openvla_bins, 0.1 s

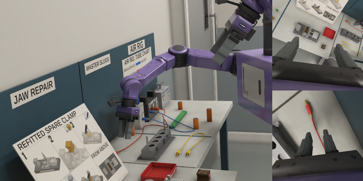R -48 189 1781, -13 99 1, -73 -10 67, 30. L 228 -102 1191, -53 78 34, 12 -32 94, 94. Base. Camera 653, -8 -97 -23

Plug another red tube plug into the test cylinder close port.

124 131 121 127 122 128 82 128 128 128 128 128 128 255 128 128 128
